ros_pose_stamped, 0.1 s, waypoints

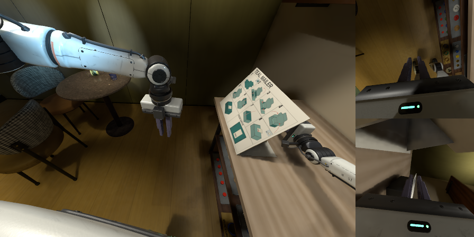R 734 -439 77, 98 13 -15, 15 2 99, 16. L 439 130 153, 0 0 -100, 0 -100 0, 20. Base. Head 12 45. Camera 150 17 542, 69 15 -71, 21 -98 0
right_pose: {position: {x: 0.7336, y: -0.4390, z: 0.0770}, orientation: {x: 0.499, y: 0.572, z: 0.491, w: 0.428}}
right_gripper: {position: 0.0160}
left_pose: {position: {x: 0.4393, y: 0.1303, z: 0.1529}, orientation: {x: 1.000, y: 0.000, z: -0.002, w: 0.002}}
left_gripper: {position: 0.0202}
base: {forward: 0.0000, left: 0.0000, turn_left: 0.000}
head: {pan: 0.209, tilt: 0.785}

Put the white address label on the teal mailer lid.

right_pose: {position: {x: 0.7335, y: -0.4393, z: 0.0761}, orientation: {x: 0.500, y: 0.572, z: 0.489, w: 0.428}}
left_pose: {position: {x: 0.4393, y: 0.1302, z: 0.1528}, orientation: {x: 1.000, y: 0.000, z: 0.002, w: 0.000}}
base: {forward: -0.0006, left: 0.0000, turn_left: 0.000}
head: {pan: 0.208, tilt: 0.784}
